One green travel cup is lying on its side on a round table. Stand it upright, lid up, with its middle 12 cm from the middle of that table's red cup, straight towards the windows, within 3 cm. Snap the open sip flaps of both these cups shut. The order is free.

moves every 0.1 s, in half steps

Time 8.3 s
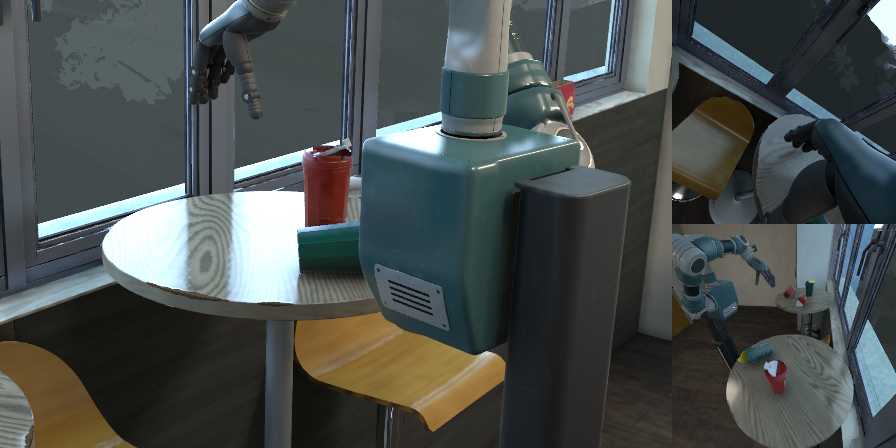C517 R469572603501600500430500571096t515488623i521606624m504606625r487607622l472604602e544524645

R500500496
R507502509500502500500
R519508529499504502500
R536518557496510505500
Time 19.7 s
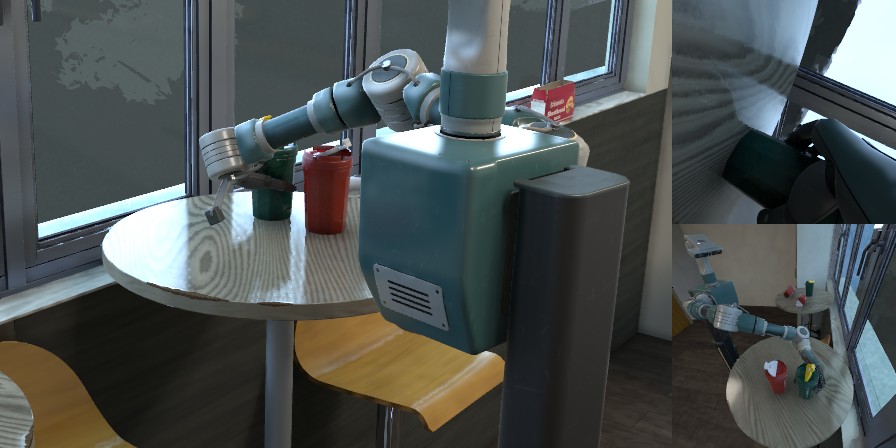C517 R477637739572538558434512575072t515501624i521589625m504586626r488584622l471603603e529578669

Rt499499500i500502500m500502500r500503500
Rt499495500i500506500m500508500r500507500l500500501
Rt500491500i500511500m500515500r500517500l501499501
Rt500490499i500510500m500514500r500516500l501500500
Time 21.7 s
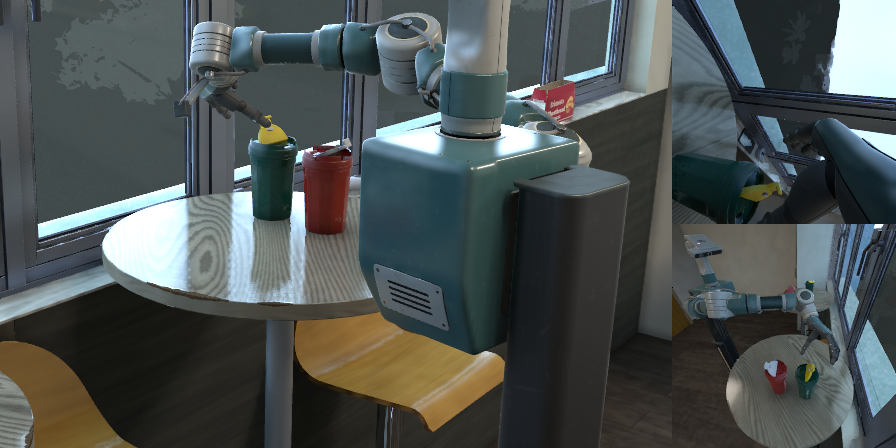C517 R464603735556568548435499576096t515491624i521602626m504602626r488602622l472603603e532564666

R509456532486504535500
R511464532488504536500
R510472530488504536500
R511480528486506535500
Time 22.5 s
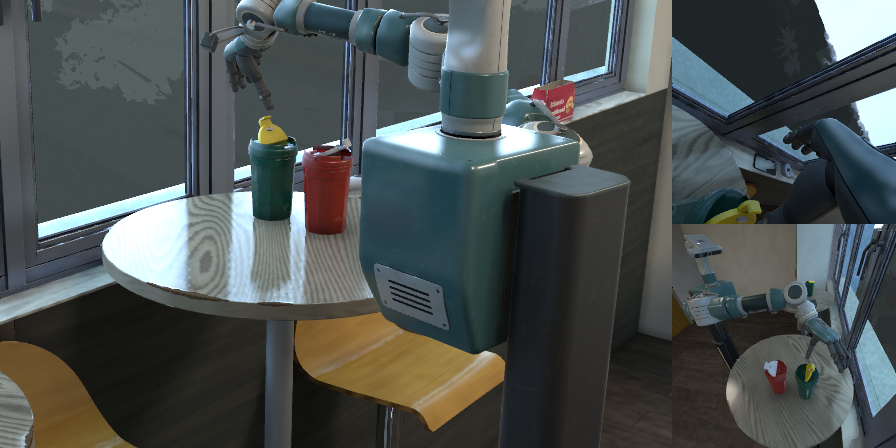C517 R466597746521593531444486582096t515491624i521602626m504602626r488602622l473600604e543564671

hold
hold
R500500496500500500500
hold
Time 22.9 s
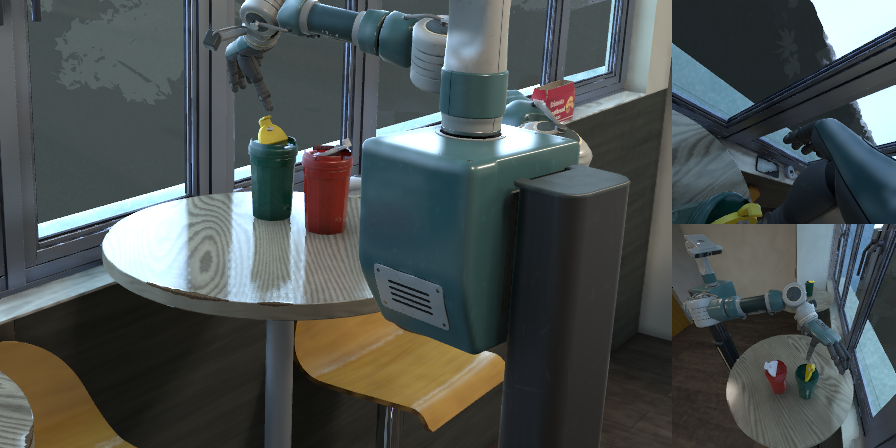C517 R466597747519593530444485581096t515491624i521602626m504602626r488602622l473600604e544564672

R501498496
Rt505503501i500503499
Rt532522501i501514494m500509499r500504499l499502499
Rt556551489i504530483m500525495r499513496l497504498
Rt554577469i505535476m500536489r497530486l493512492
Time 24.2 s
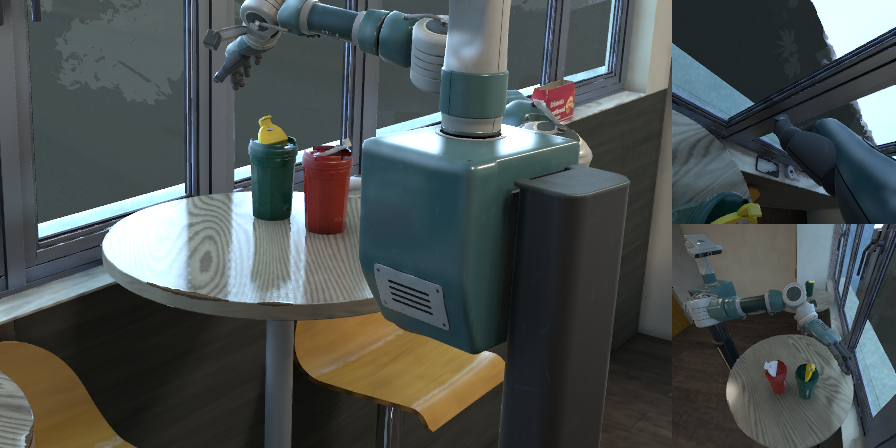C517 R466597747519593530444485582000t551584587i517590628m504585623r484598620l464596603e544564672

Rt472461494m502458455r506442449l512442459
Rt480474494i500490498m501491477r503482463l509478461
Rt490489497i500497499m501498493l503498481
Rt496497498i500497499m500500495r500500494
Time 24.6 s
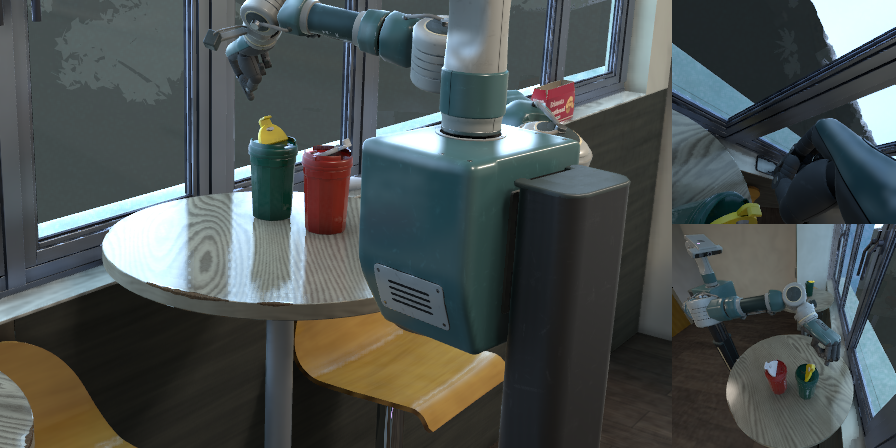C517 R466597747519593530444485582000t524546583i517552626m506544579r490540570l477539562e544564672

R503506493t498498499i500497499
R504520489t497498498
R508536486i500499500
R510550485i500499500
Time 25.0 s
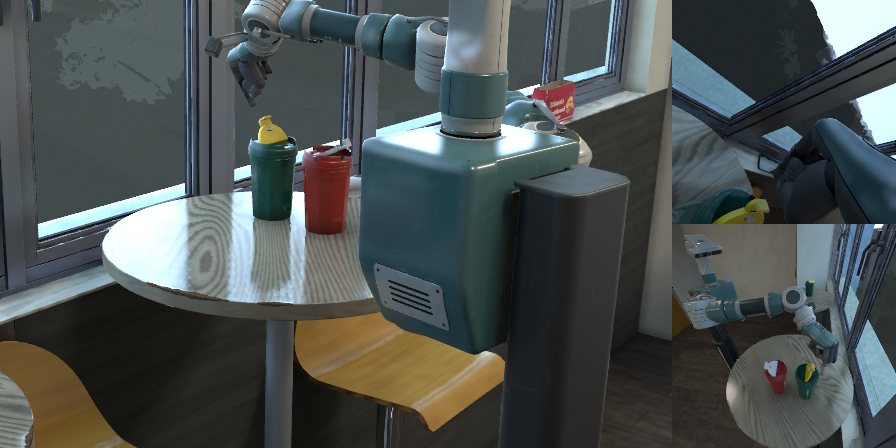C517 R467601746519593530444485582000t521544581i517549625m506544575r490540566l477539560e546565673

R512548485
R512536485
R515512482499500504500
R524492477500500506500
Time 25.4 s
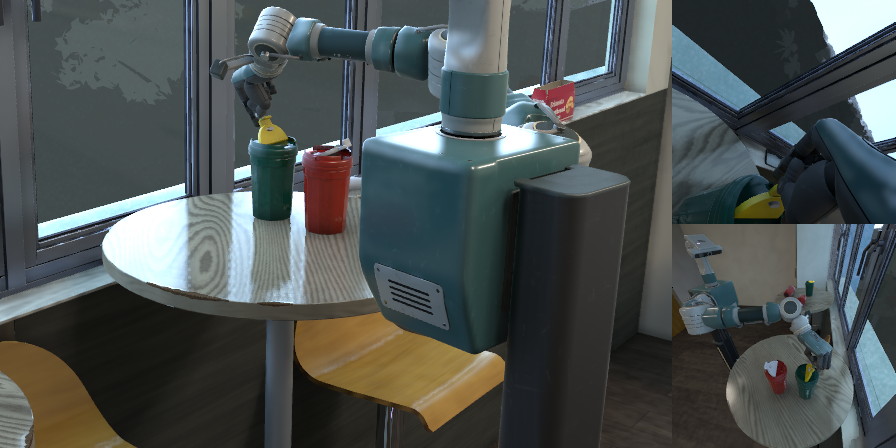C517 R469608744518594530444485581000t521544581i517548625m506544575r490540566l477539560e552568675

R537478472500500511500
R545480466501500513500
R548494465501500513500
R545510466501498513500
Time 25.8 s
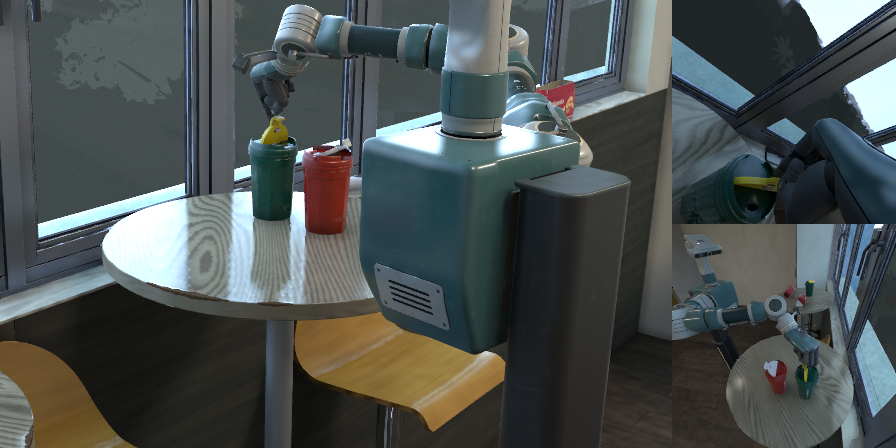C517 R478605738510595531446479581000t521544581i517548625m506544575r490540566l477539560e566567677

R535522471499498513500
R523530479499498513500
R511532489501500509500
R502532494
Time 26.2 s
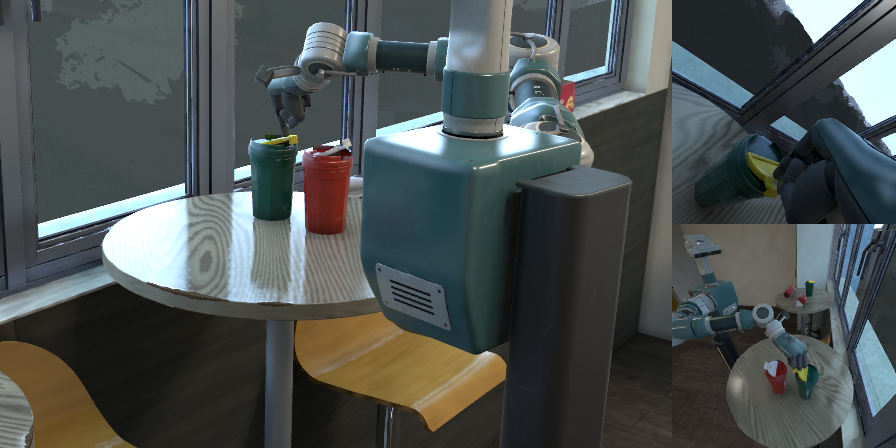C517 R483611734502595531447475581000t521544581i517548625m506544575r490540566l477539560e576570678

R497524497
R497520497
R499518497
hold
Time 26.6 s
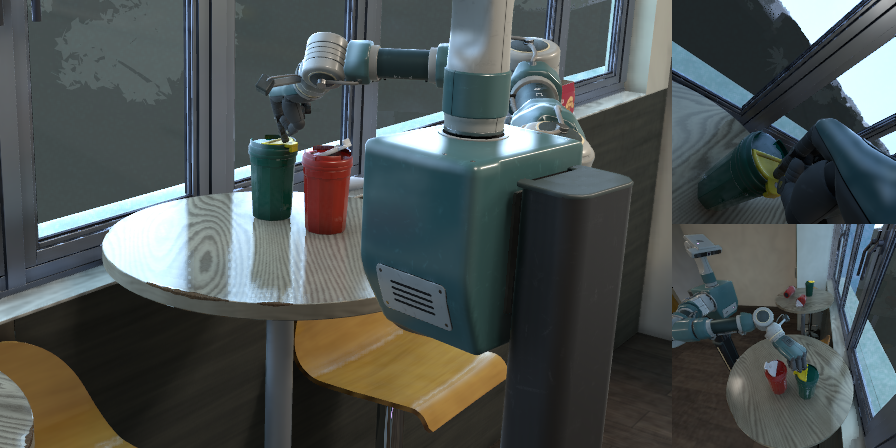C517 R483613734501595532447473581000t521544581i517549625m506544575r490540566l477539560e576572678

R501500498i500499500
R501468496
R515438489500496506500
R536418473503490520500
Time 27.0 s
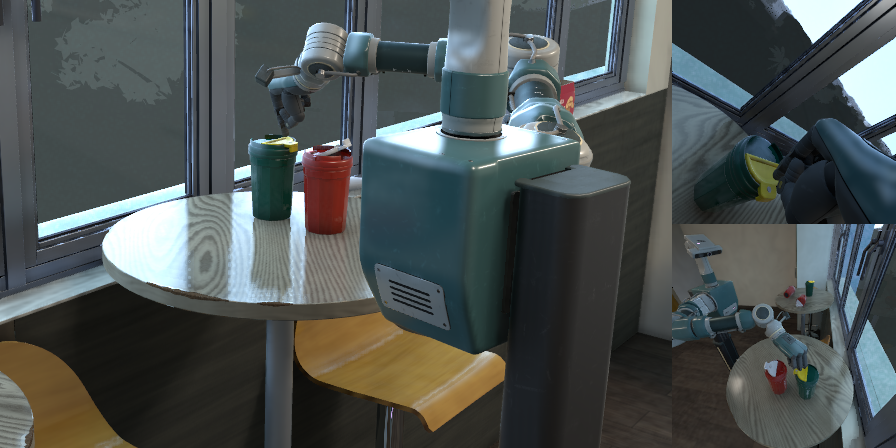C517 R483608734500595531447474580000t521544581i517547624m506544575r490540566l477539560e578570677

R563430460507484531500
R581454452508482535500
R590484447507480537500
R593502444505480536500
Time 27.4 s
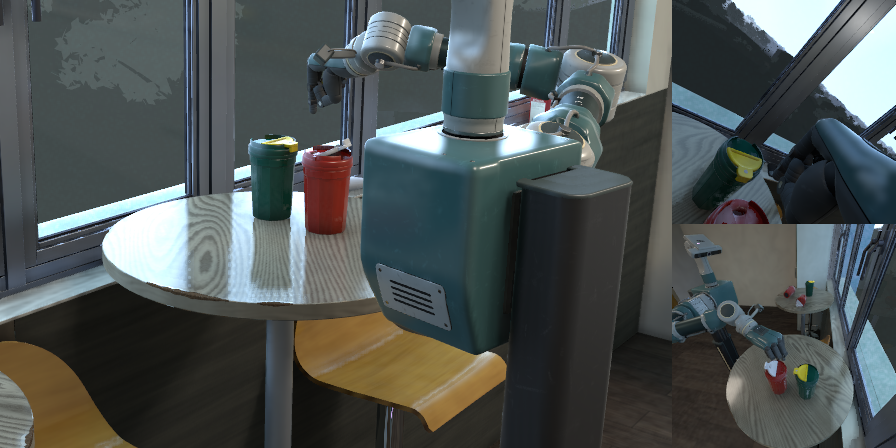C517 R497598726474590534446457572000t521544580i517547624m506544575r490540566l477539560e603576672

R594520442506480535500
R588530445506480535500
R575538452505484532500
R554538466504488523500
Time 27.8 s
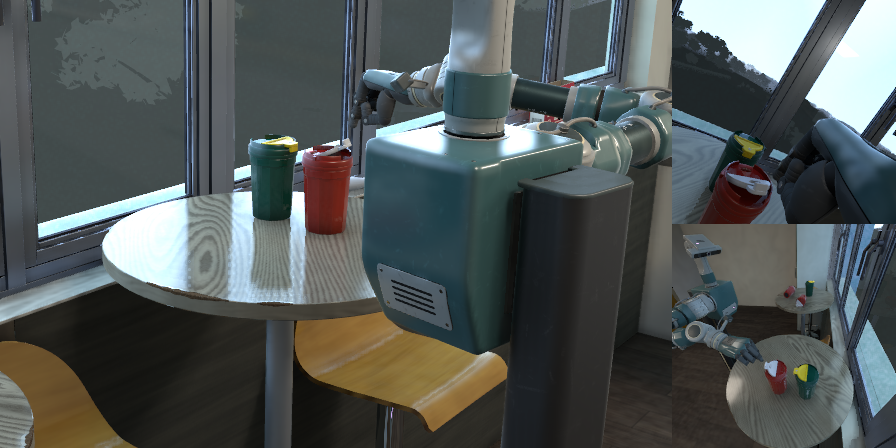C517 R514602715449580533449442563000t521544580i517547624m506544575r490540566l477539560e628588657

R530532478501492513500
hold
hold
R499500497500500500500
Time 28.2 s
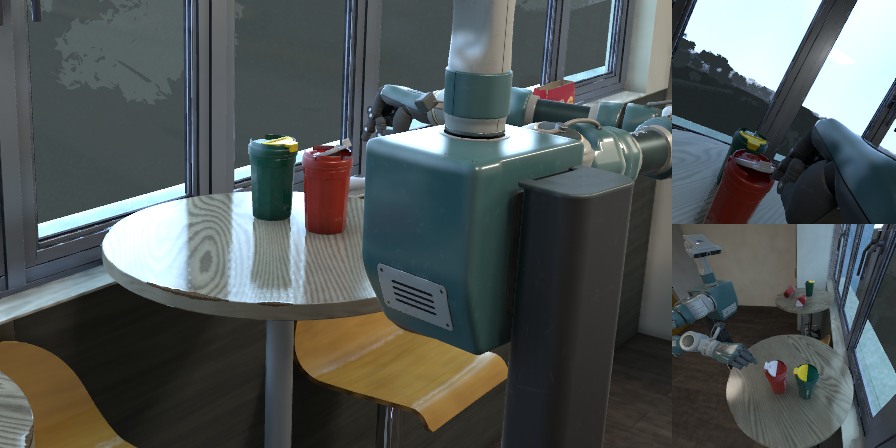C517 R517606713444576531451438561000t521544580i517547624m506544575r490540566l477539560e633590652

hold
hold
R494510498
R489522500
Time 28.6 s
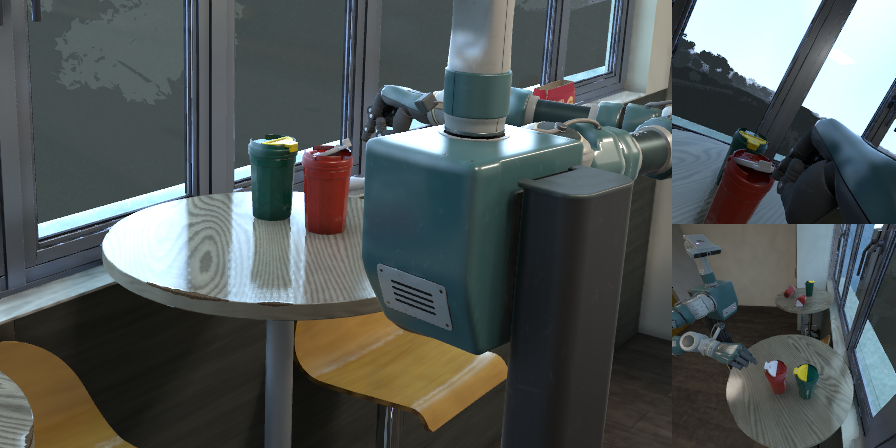C517 R517607713443576531451438561000t521544580i517547624m506544575r490540566l477539560e633590652

R487534501
R487538501
R484532502
R481518505
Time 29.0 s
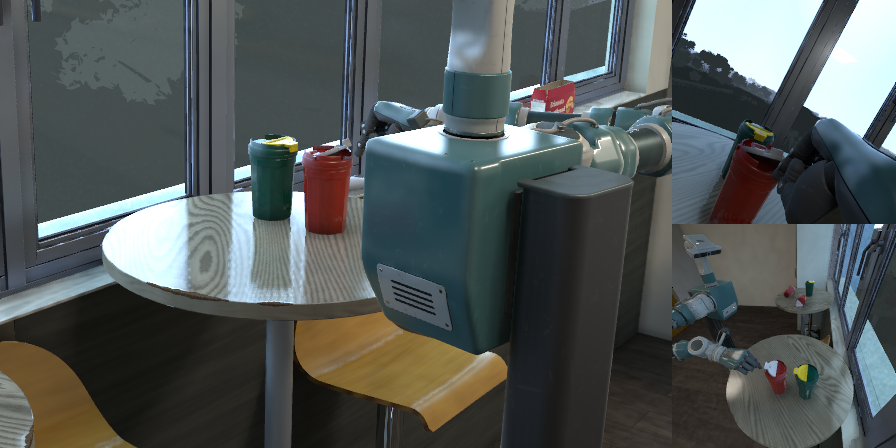C517 R515614714443576531451439562000t521544580i517547624m506544575r490540566l477539560e631589654

R483498504
R488486502
R488474502
R483468506
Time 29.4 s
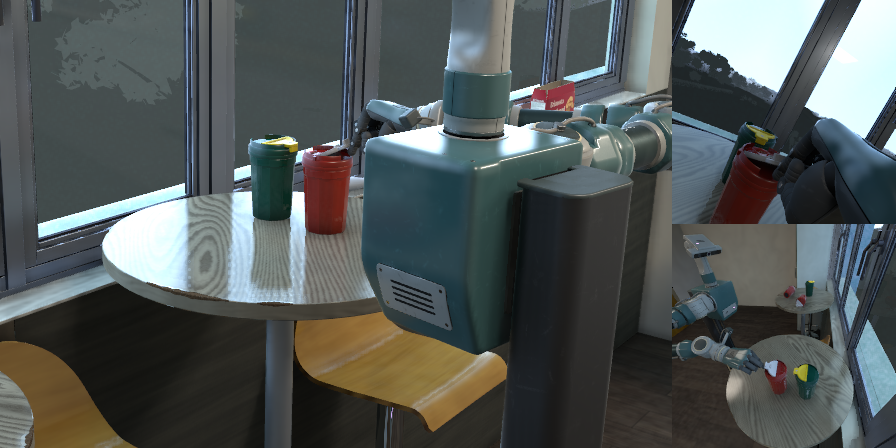C517 R512612715444576531451439561000t521544580i517547624m506544575r490540566l477539560e629589656

R471466512500500496500
R463468518497500492500
R453474520495498490500
R449484521494500487500e447468537
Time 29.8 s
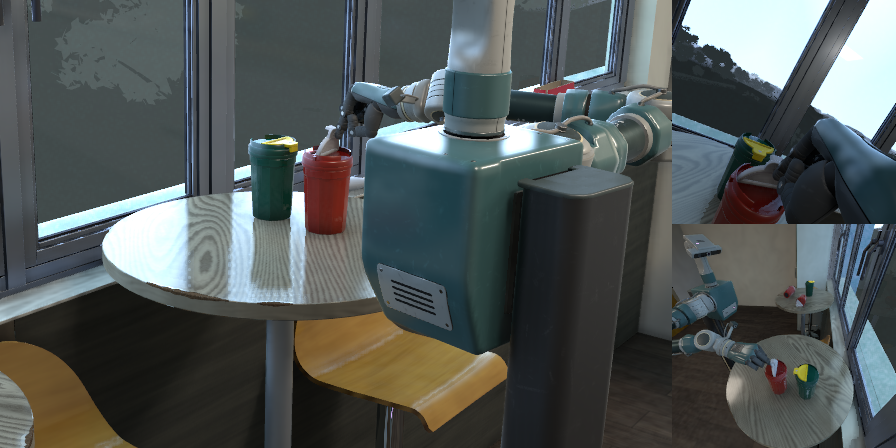C517 R505607719447579529448442562000t521544580i517547624m506544575r490540566l477539560e622586662

R449498521494500487500e443464536
R454510518494500487500e447470531
R469524514494500489500
R481530505495500491500
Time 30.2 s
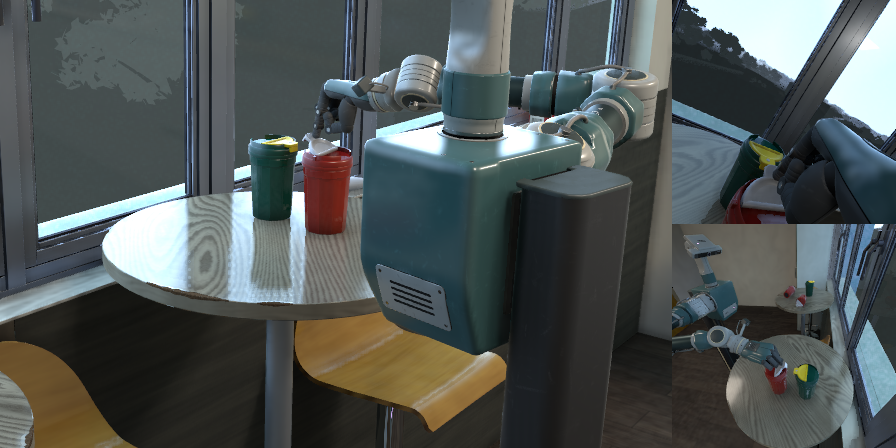C517 R496609724454585525442450565000t521544580i517547624m506544575r490540566l477539560e611580669

R494532500498500495500
R500528496
R502522494
R503526497
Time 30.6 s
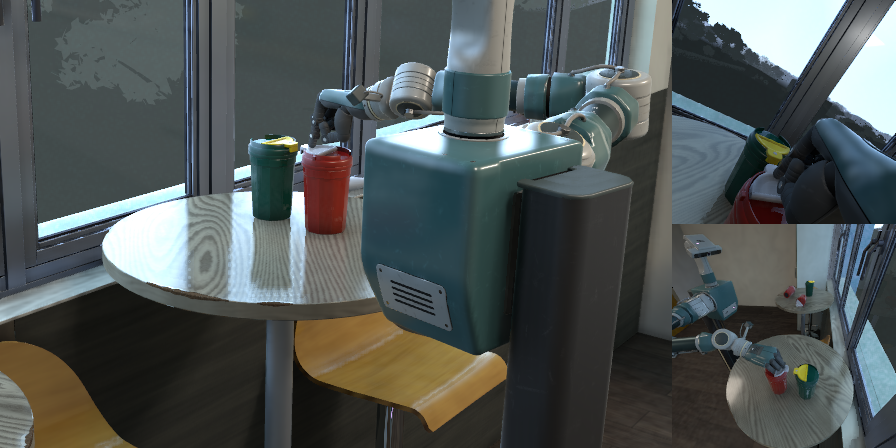C517 R495613723456586525442451565000t521544580i517550625m506544575r490540566l477539560e610580669

hold
R502520501
R500496500
R500468500i501496499
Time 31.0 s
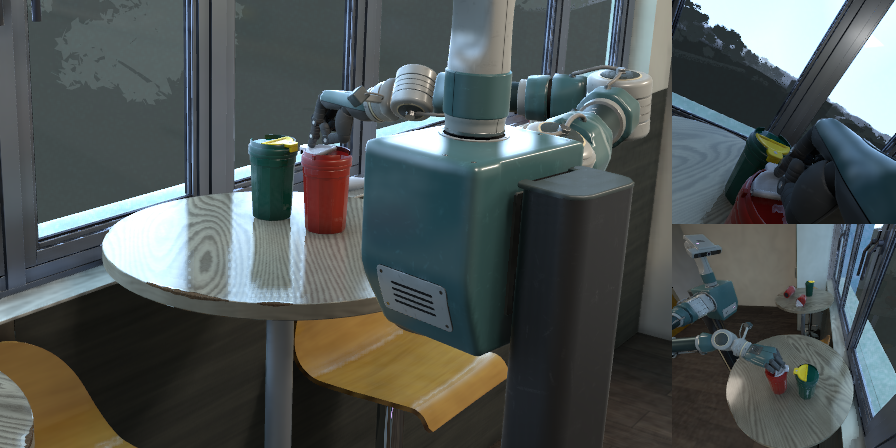C517 R496612723456586525442451565000t521544580i517550625m506544575r490540566l477539560e610580669

R500436494i501496499
R506410479i500499500
R518406460i500501500
R525418452
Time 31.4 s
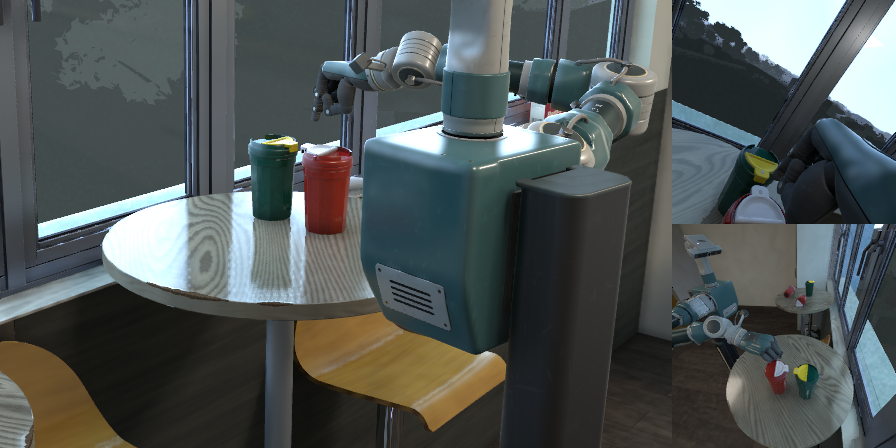C517 R497598721456587525441452565000t521544580i518546624m506544575r490540566l477539560e612578668

R524442456
R518466464i499502501
R510486480i499502501
R502494490
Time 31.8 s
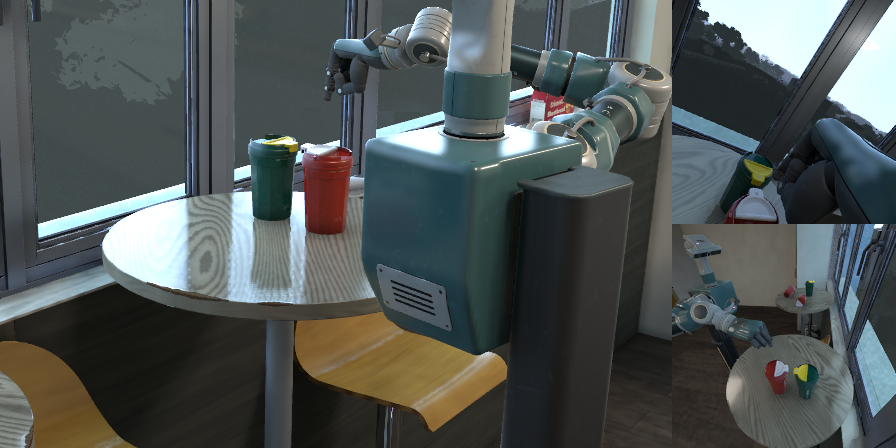C517 R501590714456587525441452565000t521544580i517547624m506544575r490540566l477539560e615578666

R500498496
hold
hold
R492510510
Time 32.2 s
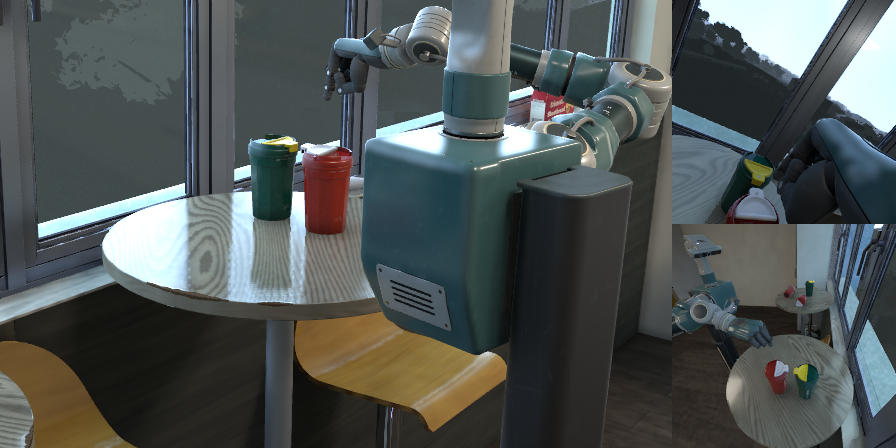C517 R501590714456587525441452565000t521544580i517547624m506544575r490540566l477539560e615578666

R480526522
R471558536e478494513
R467582541500502500500
R473586537
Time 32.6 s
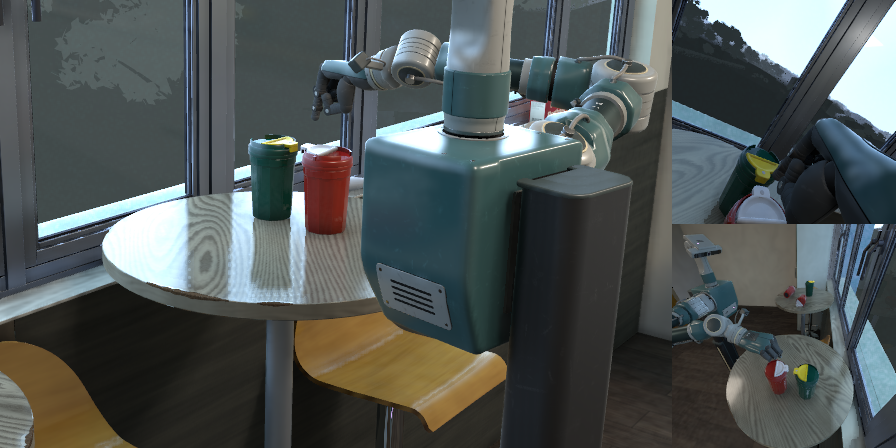C517 R495602722457587524442452566000t521544580i517547624m506544575r490540566l477539560e611577669

R481574527
R491552512
R497536501
R500528496
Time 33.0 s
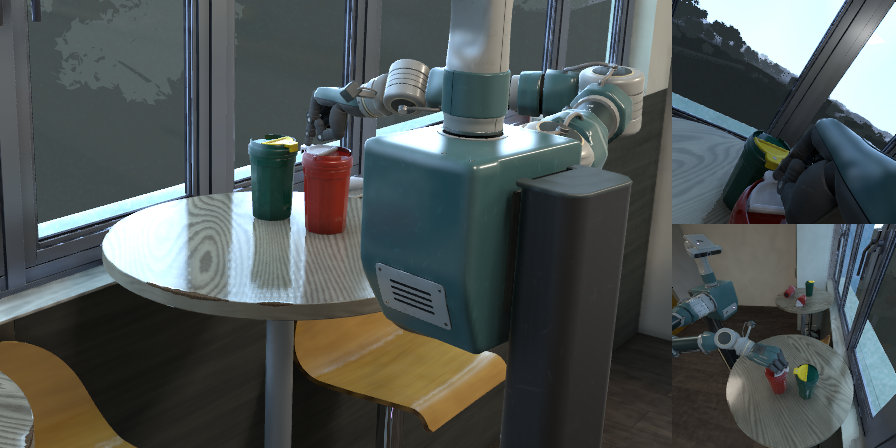C517 R493612725456586525442452566000t521544580i517547624m506544575r490540566l477539560e608579671

R502526494
R503532497
R503538499
R502536501
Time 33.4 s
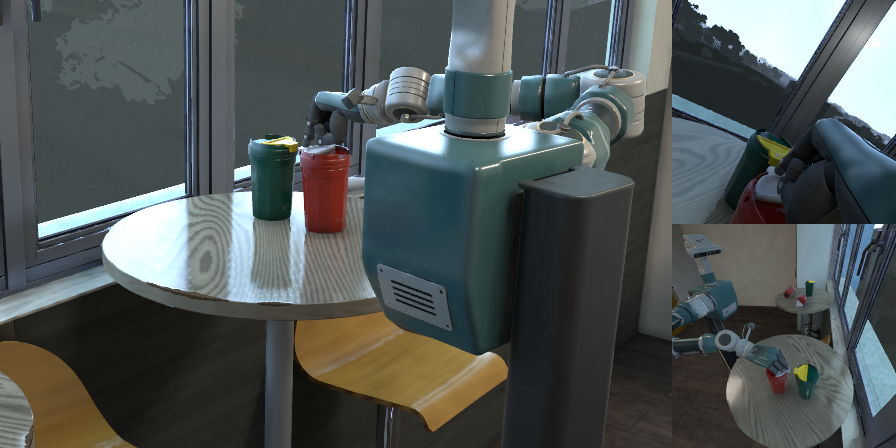C517 R493614724455585526442450565000t521544580i516555626m506544575r490540566l477539560e608581671

R504528501
R502508501i501493498
R501484503i501492498
R500458500i501491497
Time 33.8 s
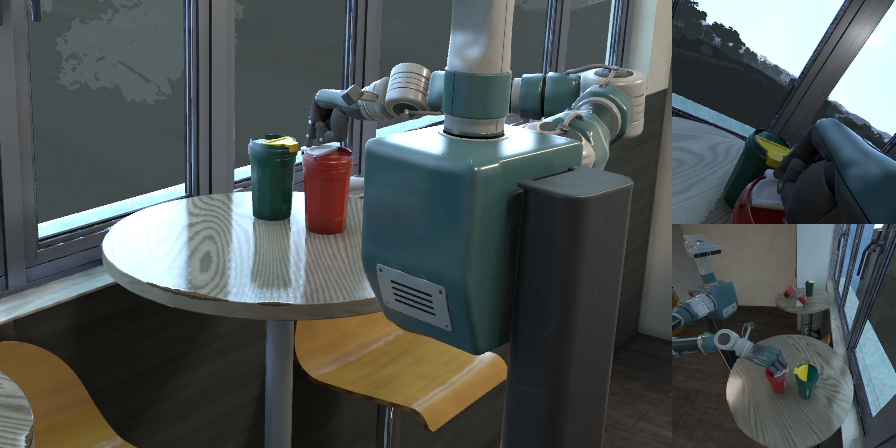C517 R494612725456586525442452566000t521544580i517548625m506544575r490540566l477539560e608580670

R501432496i501494498
R513416484i500499500
R527420476i500502501e523482485
R536436473
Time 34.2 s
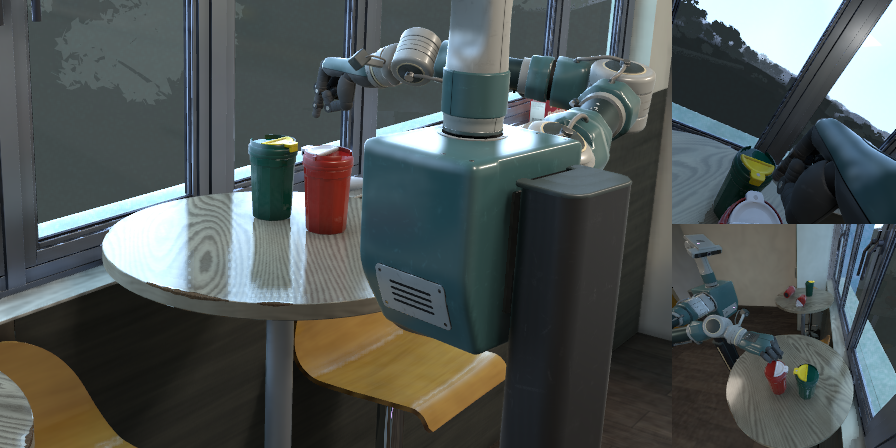C517 R497597723456586525442452566000t521544580i518546624m506544575r490540566l477539560e610577669

R538450474i500502501
R531470480
R521482485
R510494491
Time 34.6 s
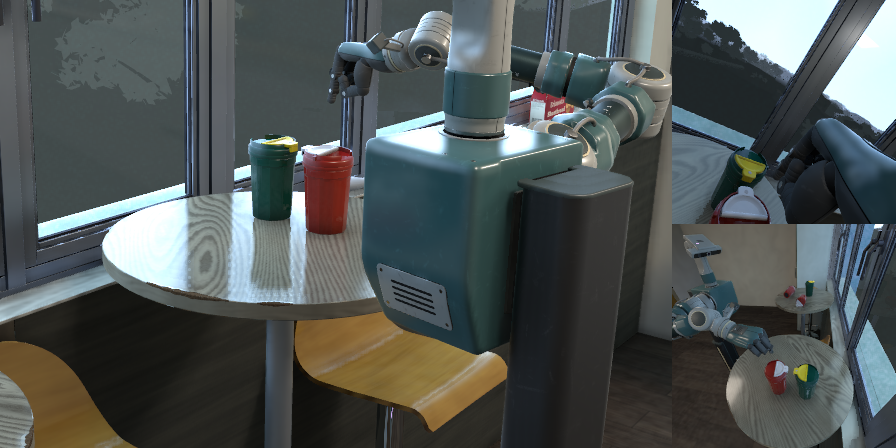C517 R503592720457587525442452566000t521544580i518547624m506544575r490540566l477539560e615578666

hold
R500498496
hold
hold
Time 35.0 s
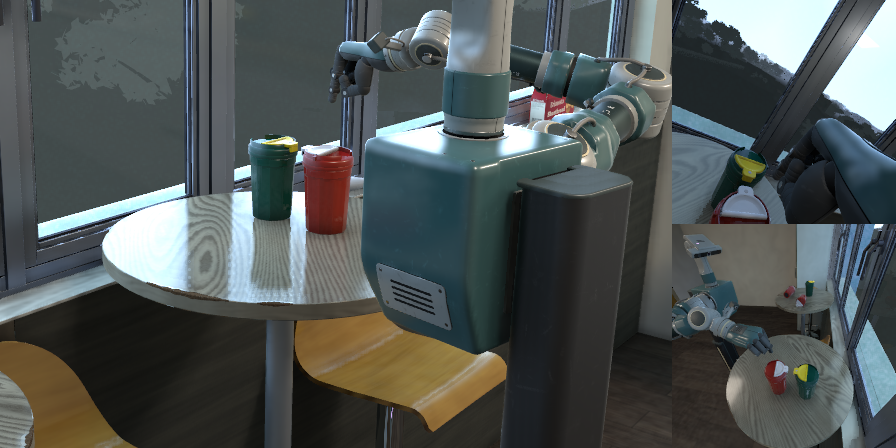C517 R503592720457587525442452566000t521544580i518547624m506544575r490540566l477539560e616578666

hold
hold
hold
hold
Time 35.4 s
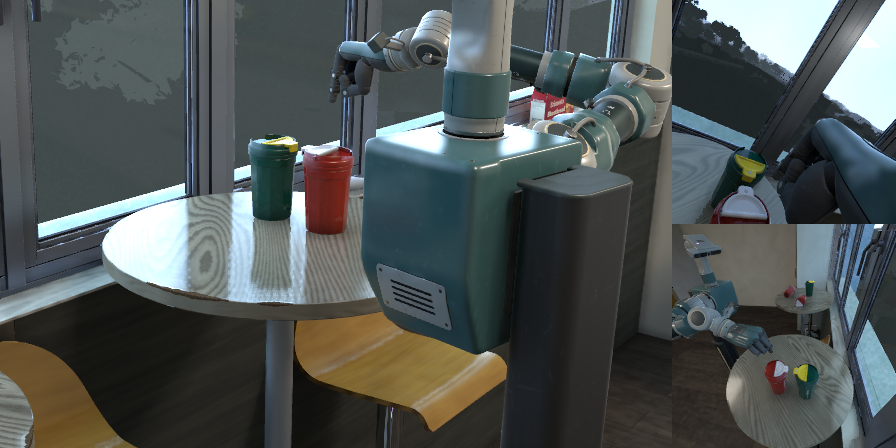C517 R503592720457587525442452566000t521544580i518547624m506544575r490540566l477539560e616578666

done
